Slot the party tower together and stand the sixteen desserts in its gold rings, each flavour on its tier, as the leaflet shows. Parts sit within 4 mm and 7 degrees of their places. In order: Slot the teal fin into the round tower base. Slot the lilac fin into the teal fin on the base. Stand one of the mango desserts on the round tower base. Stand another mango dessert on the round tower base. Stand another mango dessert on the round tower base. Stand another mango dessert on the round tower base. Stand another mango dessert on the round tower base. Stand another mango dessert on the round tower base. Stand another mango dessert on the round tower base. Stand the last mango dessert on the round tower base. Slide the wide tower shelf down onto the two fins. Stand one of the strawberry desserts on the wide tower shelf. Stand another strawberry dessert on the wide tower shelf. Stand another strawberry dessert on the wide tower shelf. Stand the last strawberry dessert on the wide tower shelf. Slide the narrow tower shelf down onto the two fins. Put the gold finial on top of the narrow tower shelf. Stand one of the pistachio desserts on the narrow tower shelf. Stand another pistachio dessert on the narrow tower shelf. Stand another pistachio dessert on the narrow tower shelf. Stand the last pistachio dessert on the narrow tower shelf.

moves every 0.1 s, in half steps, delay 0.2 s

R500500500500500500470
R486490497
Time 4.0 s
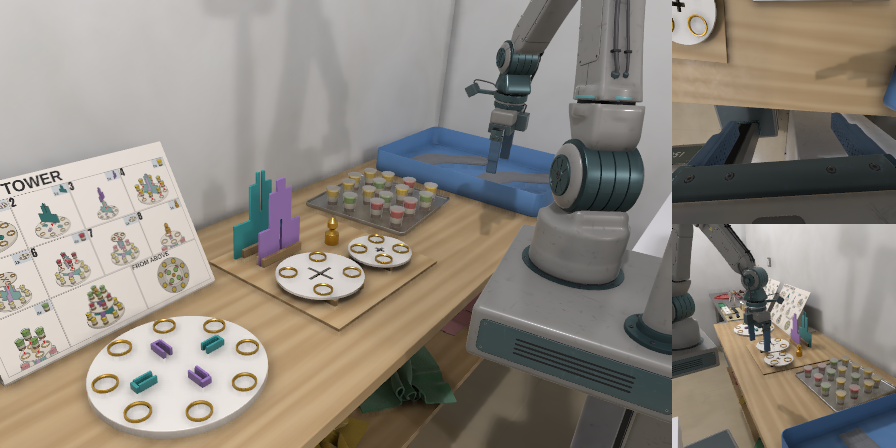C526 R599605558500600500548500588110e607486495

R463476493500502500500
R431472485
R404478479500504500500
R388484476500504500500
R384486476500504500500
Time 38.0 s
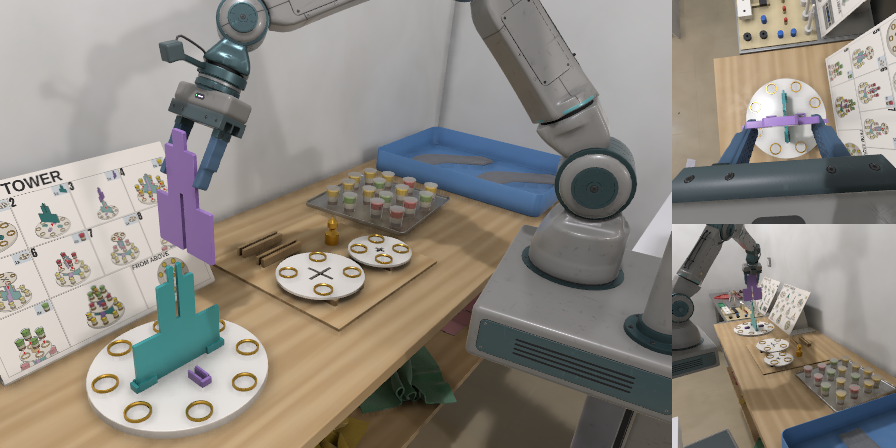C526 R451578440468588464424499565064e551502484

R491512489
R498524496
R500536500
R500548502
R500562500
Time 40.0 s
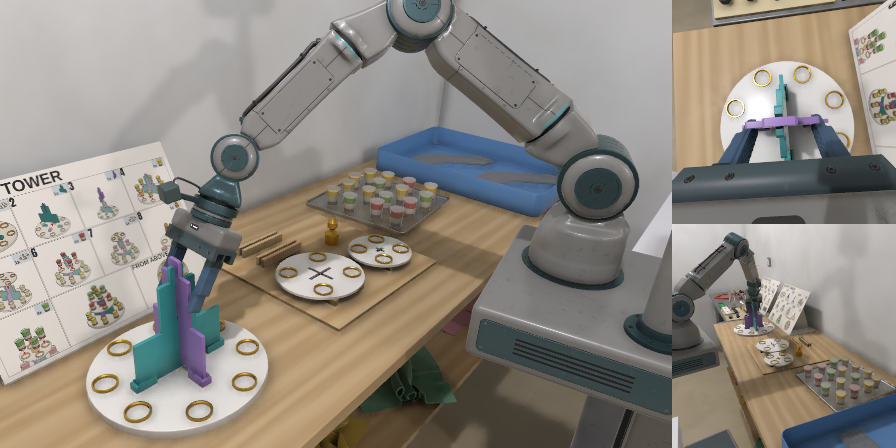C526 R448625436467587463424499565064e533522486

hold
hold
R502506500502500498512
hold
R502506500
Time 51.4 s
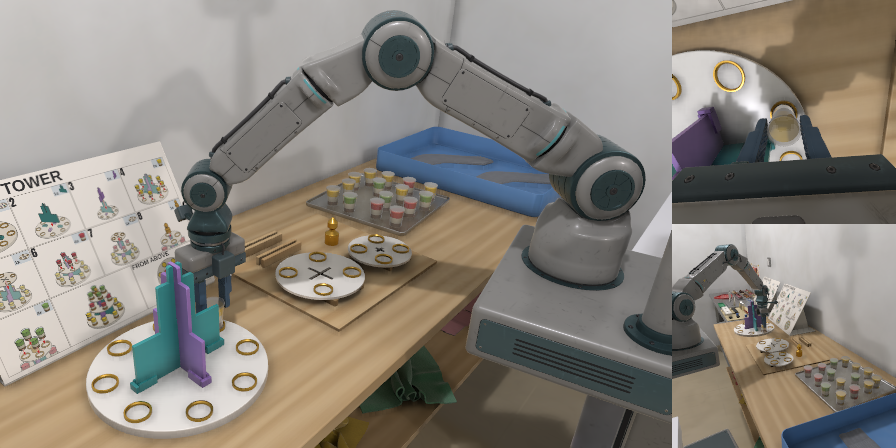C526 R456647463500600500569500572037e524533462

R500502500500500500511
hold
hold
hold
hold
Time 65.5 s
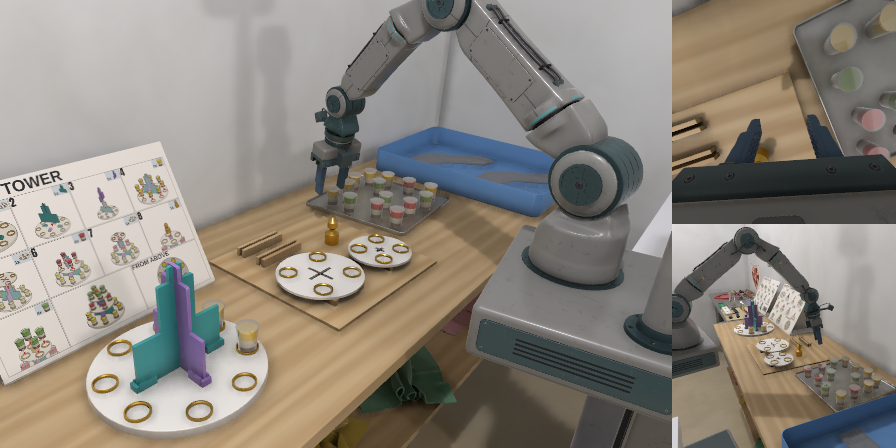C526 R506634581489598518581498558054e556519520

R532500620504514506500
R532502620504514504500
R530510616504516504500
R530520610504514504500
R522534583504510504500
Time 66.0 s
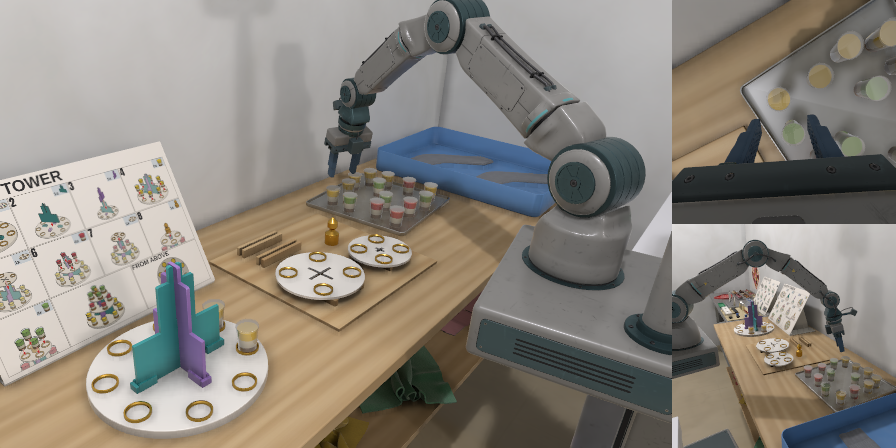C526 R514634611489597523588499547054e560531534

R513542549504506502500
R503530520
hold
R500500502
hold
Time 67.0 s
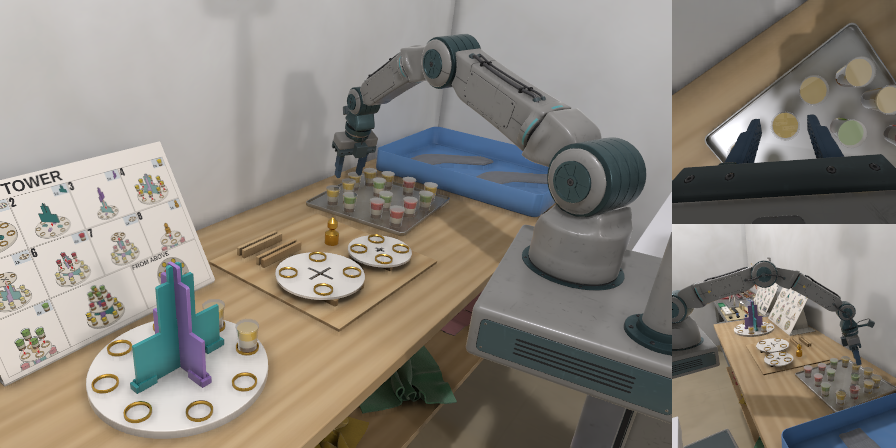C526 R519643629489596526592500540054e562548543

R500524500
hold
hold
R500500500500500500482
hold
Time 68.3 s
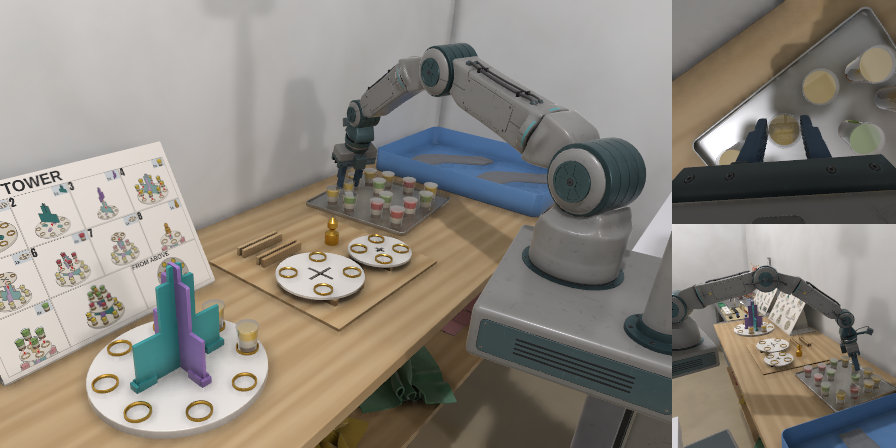C526 R519649628488596526592500540038e562551544

R463418428500484500500
R456434411500484500500
R451454401498484498500
R449462397498486498500
R449468395498486500500
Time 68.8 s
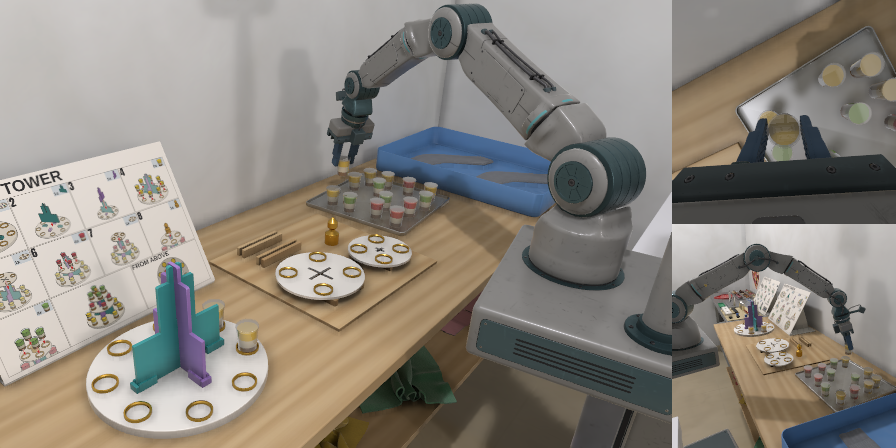C526 R512629615485596525586500551037e562531535

R449468395500486500500
R449470395500486500500
R447470395500486500500
R449472395498484500500
R449470395498484500500
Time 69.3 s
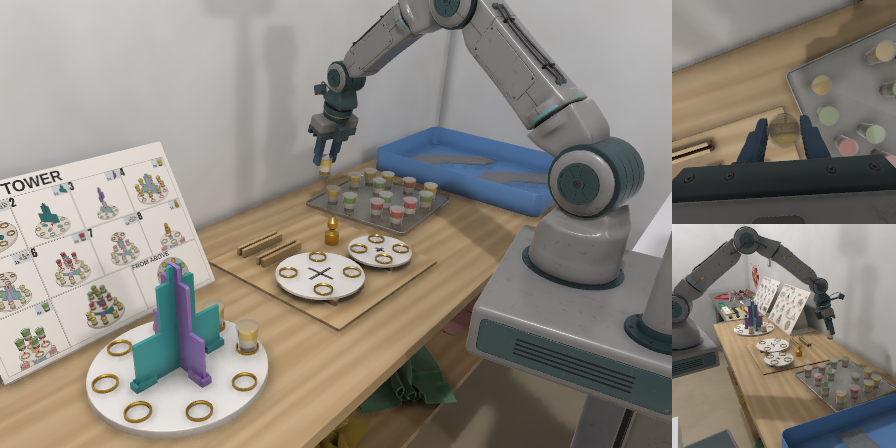C526 R500620589482596523579500562037e558516520

R449472395500486500500
R446474393500486500500
R446478391500486498500
R448480393500484498500e491482455
R446482393500484500500
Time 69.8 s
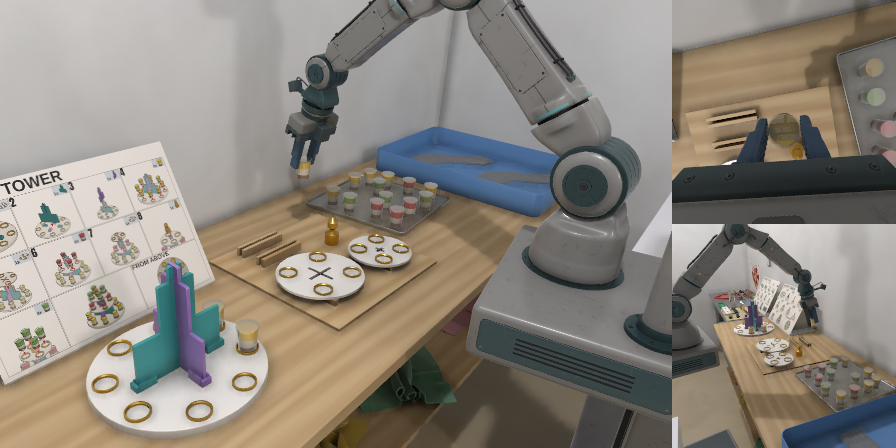C526 R487613563479596520570500571037e556508505

R448486393498484500500
R446488391498486500500
R446492389500486500500
R446494389500484500500
R446496391500484500500
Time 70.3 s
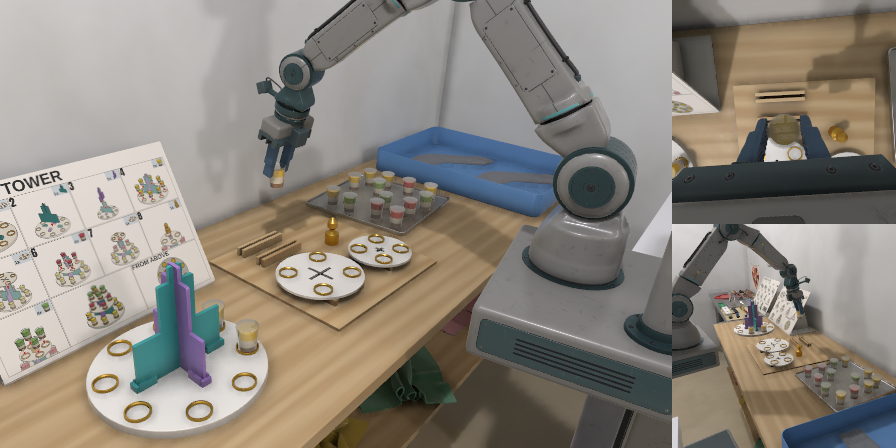C526 R474609536477596517560500580037e553504494

R446500393500484500500
R446504391500484500500
R446506389500486500500
R446506391500486502500
R448512391500484502500
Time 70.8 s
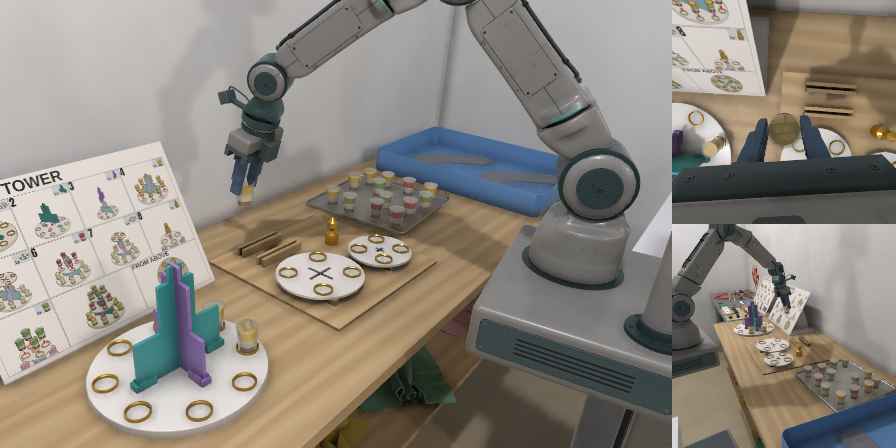C526 R461609508475596514549500587037e547505482

R448514393500484500500
R448516393500484500500
R448518393500486500500
R448520391500486502500
R448522391500486500500
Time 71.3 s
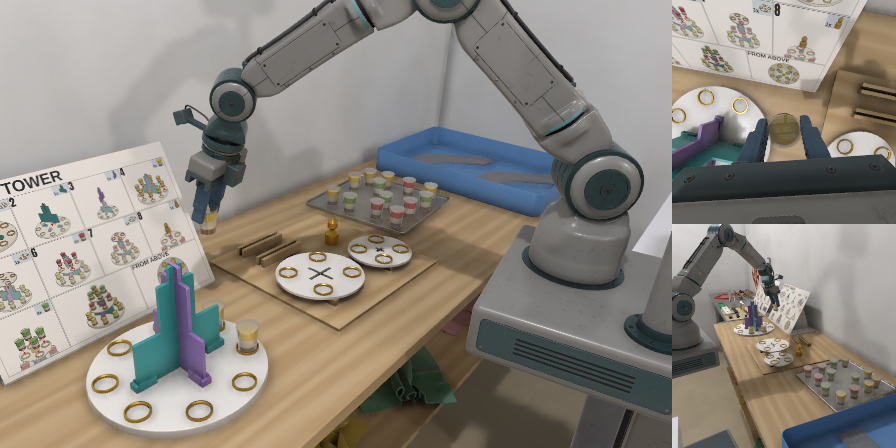C526 R448612481474596511537499593037e539511471

R448522391500486500500
R448524393498486500500
R448528393498486502500
R449534395500486502500
R451542399500484502500
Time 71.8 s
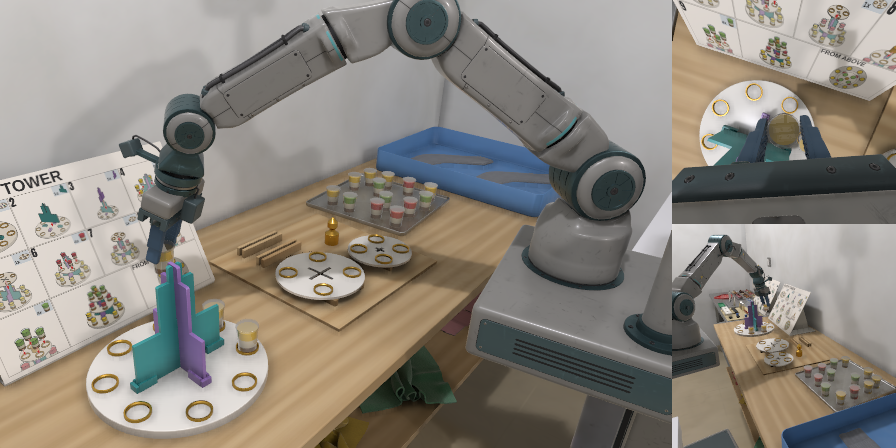C526 R436617454473596508526500597037e530523459

R453552403500484500500
R460568417500482500500
R467580428500480500500
R479580453500482502500
R488566477500486502500
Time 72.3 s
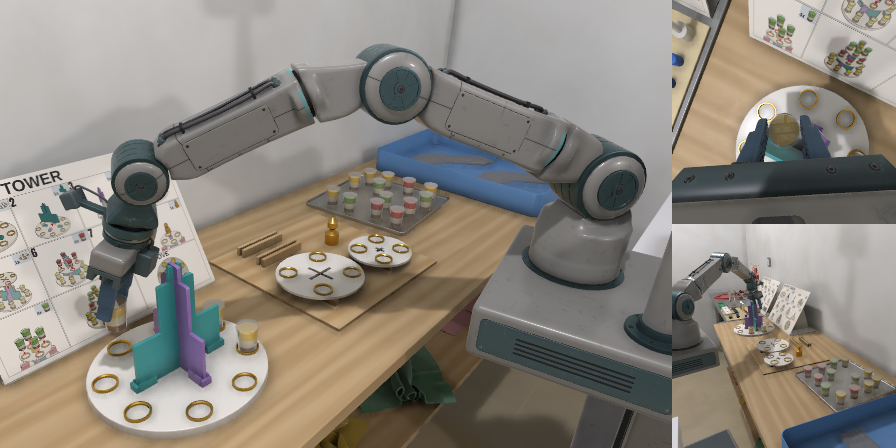C526 R424629430472596504513500599037e520544448

R496536494
R500512498
hold
R502500500
hold
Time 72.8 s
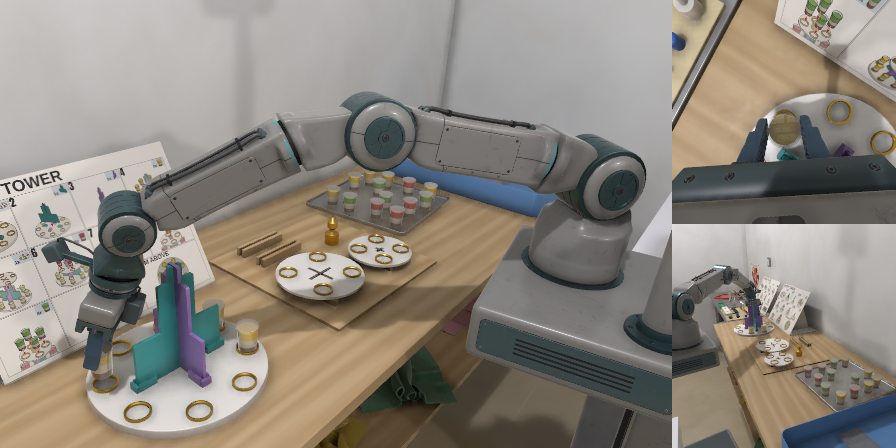C526 R421642423471596501503500600037e517557445

R502506502
R502516500
R502526500
R502530500
R502524500
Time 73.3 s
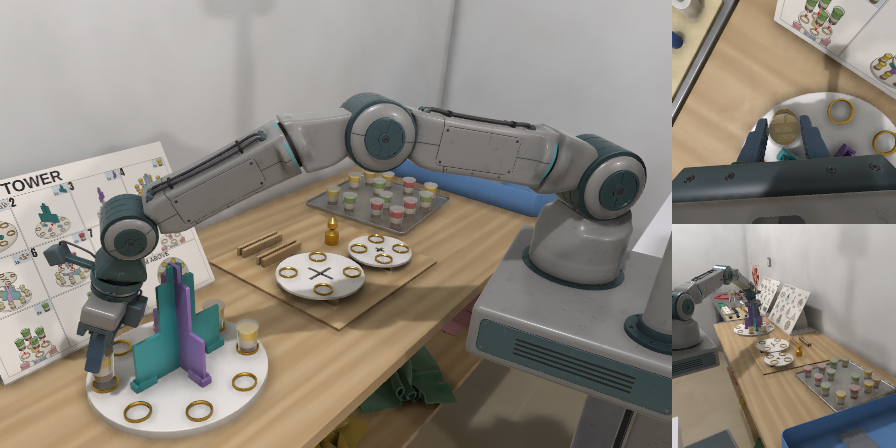C526 R421644423471596501503500600037e517557445

R500512500
hold
hold
R500504500500498500511
hold
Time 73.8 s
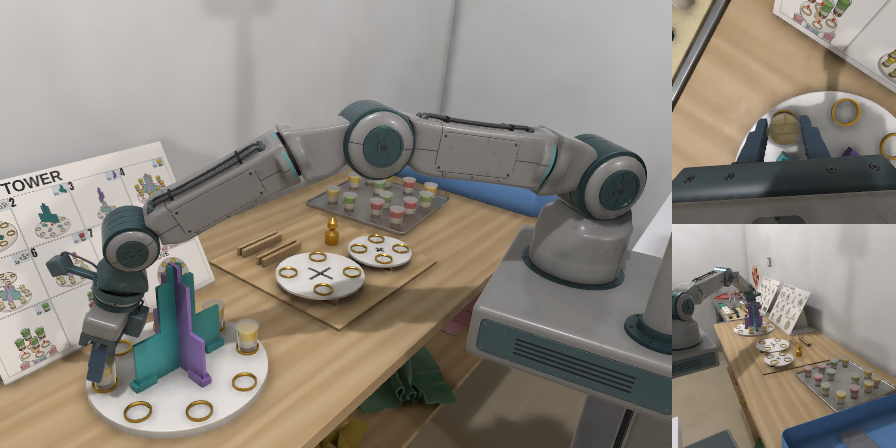C526 R421648423471596501503500600037e517560445

hold
hold
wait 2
R500470500
R500436502500502500500
R499402512498504500500
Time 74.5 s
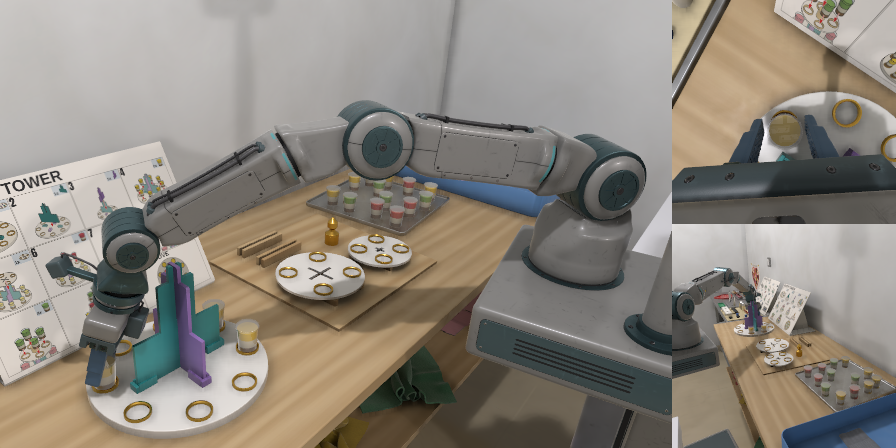C526 R421648423471596501502500600048e517560445

R502396528500506498500
R500410558500506498500
R502440586500508498506
R514474607500510500500
R526496614500510500500
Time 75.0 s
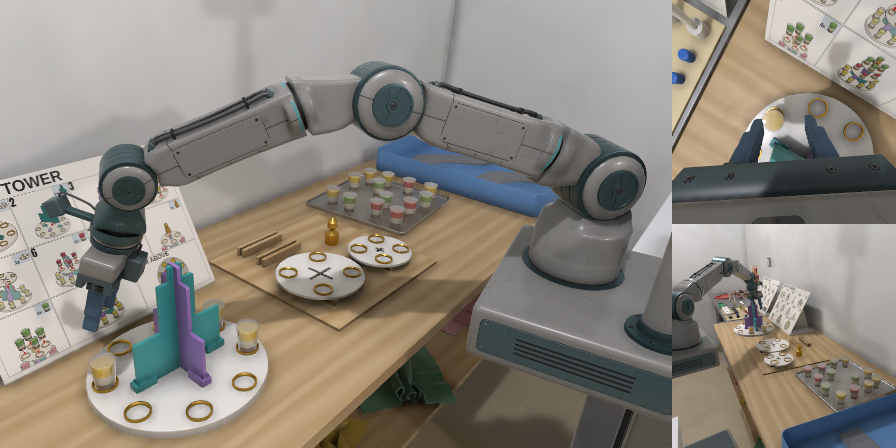C526 R421627430472596502506500600048e519547448

R538506616500508498500
R544508615500508498500
R548510613
R552508611500504500500
R552508611500504500500
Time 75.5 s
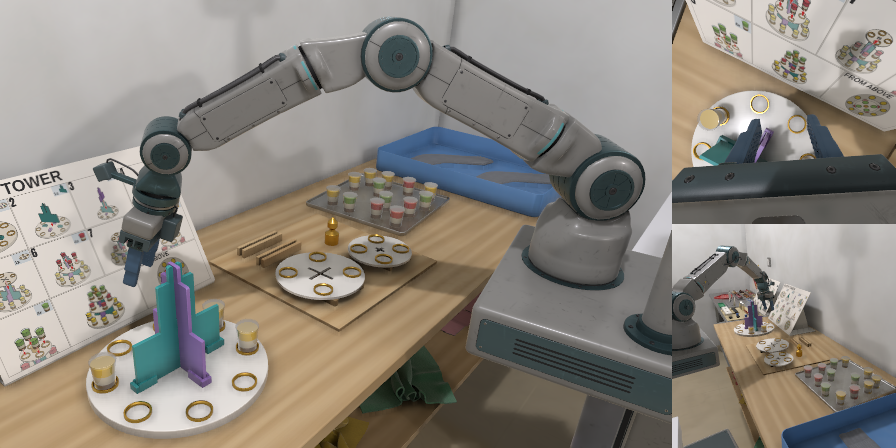C526 R429626459473596504513500599054e523534463

R552508609500506498500
R554508609
R554508609500504498500
R556508608500504500500
R556508608500504500500
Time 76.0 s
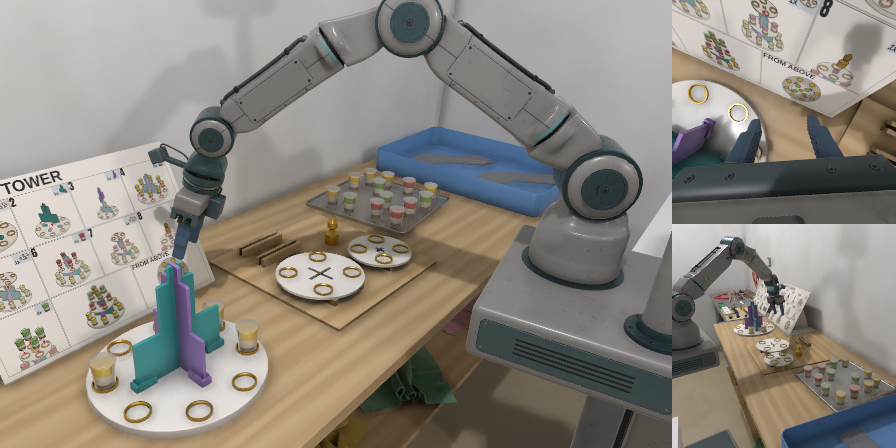C526 R441628486473596505517500599054e530524478

R558510606
R558510606500504498500
R556508606e535494570
R558508608500506500500
R558508608500506500500
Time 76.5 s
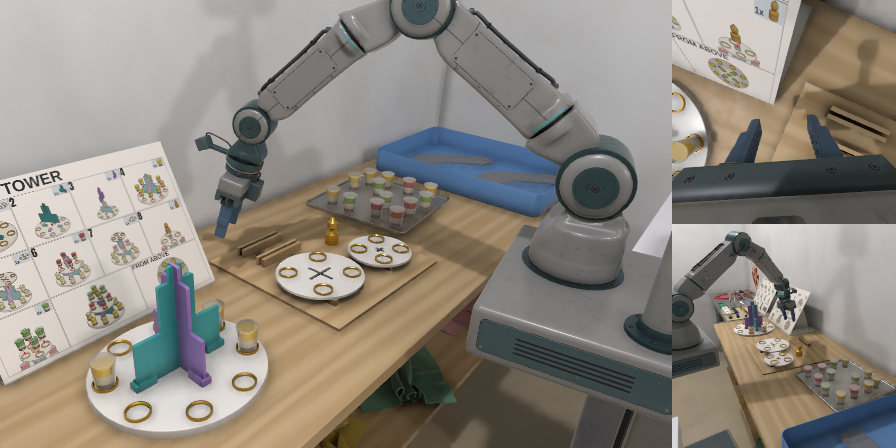C526 R455630513473596505520500598054e537520493

R558508606500506498500
R555508604500504498500
R556510608500504500500
R558510608500506500500
R558508606500506500500
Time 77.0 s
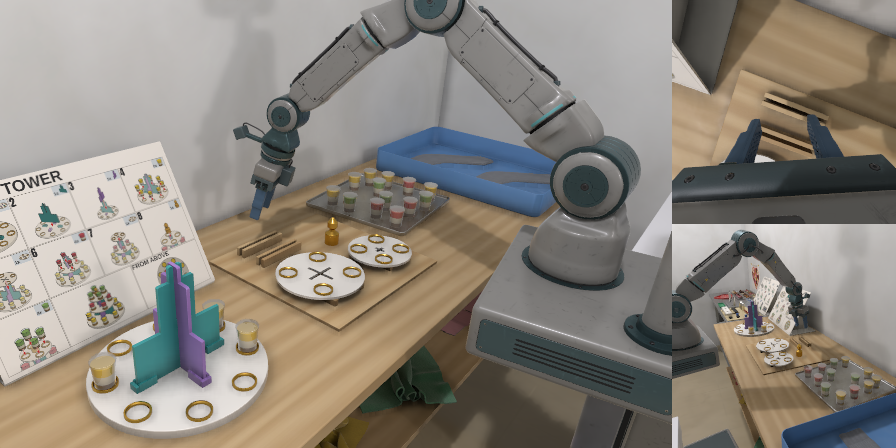C526 R469632539474596507524500597054e546520509

R557508604500506500500
R558508606500506500500
R558508608
R556508606500504498500
R558510606500506498500
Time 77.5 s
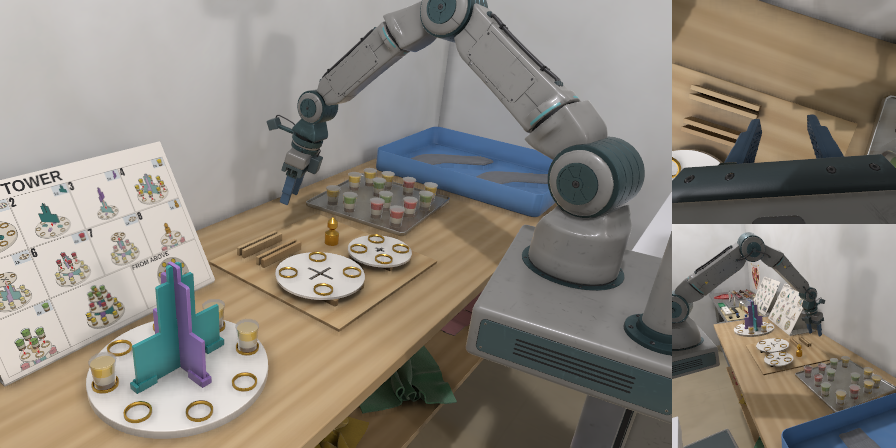C526 R483634566474596508529500596054e556523524

R556510606500506500500
R558508606500506500500
R558508606
R555510604500504500500
R553514601500504500500
